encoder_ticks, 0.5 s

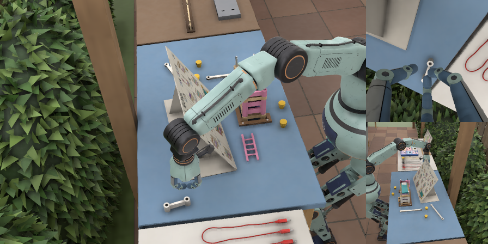R joints -27 50 51 -13 72 -57, 578 270 106, 3 -12 -99, 4 99 -12, 16, tips 0 -29 146, 8 5 147, -8 5 146. Torso joints 196. Base. Camera 548 1048 1164, 1 -70 -71, -99 8 -10
1738,2616,2626,1905,2868,1400,16,0,-29,146,8,5,147,-8,5,146,196,0,0,2048

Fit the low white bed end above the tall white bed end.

1743,2737,2444,1902,2904,1242,16,0,-28,146,9,5,146,-8,5,146,196,0,0,2048
